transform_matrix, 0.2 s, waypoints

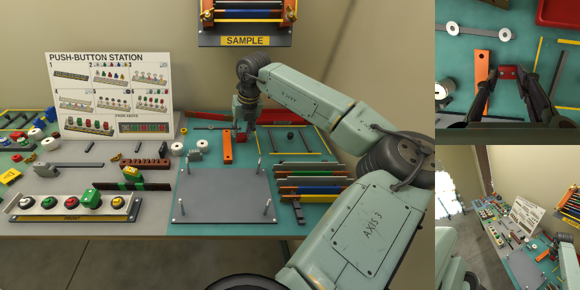R 757 150 44, 12 7 -99, 48 -88 -1, 38. Base. Camera 232 31 484, 67 27 -69, 38 -93 0
matrix: 0.872 0.475 0.117 0.757 0.470 -0.880 0.070 0.150 0.136 -0.006 -0.991 0.044; gripper: 0.038
base: 0.000 0.000 0.000

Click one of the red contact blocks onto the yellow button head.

matrix: 0.872 0.475 0.117 0.758 0.470 -0.880 0.070 0.151 0.137 -0.006 -0.991 0.036
